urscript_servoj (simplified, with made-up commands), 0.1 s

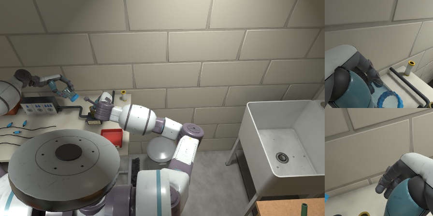R joints 83 23 -71 111 18 -81 121, 743 142 184, 33 60 -73, 88 -47 1, 56, tips 21 20 153, 30 96 154, 6 96 154. L joints 105 54 -91 66 139 -56 -17, 843 333 189, -25 -61 -75, -92 39 0, 41, tips 21 -27 153, 29 -91 154, 6 -87 153. Torso joints 490. Base. Camera -195 -202 1205, 66 -3 -75, -4 -100 0
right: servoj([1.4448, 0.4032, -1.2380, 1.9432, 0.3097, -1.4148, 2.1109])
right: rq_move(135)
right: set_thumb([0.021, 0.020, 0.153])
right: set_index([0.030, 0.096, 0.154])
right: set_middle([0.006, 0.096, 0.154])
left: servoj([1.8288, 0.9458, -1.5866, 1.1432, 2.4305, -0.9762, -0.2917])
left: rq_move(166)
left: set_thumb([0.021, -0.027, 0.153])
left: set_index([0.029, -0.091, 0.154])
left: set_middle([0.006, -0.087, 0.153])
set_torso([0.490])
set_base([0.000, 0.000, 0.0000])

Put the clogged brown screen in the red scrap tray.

right: servoj([1.4271, 0.3818, -1.2481, 1.9110, 0.2825, -1.3961, 2.1134])
right: rq_move(154)
right: set_thumb([0.021, 0.026, 0.153])
right: set_index([0.030, 0.091, 0.154])
right: set_middle([0.006, 0.091, 0.154])
left: servoj([1.8281, 0.9451, -1.5860, 1.1408, 2.4315, -0.9773, -0.2932])
left: rq_move(198)
left: set_thumb([0.024, -0.063, 0.142])
left: set_index([0.029, -0.065, 0.148])
left: set_middle([0.007, -0.078, 0.150])
set_base([0.000, 0.000, 0.0002])
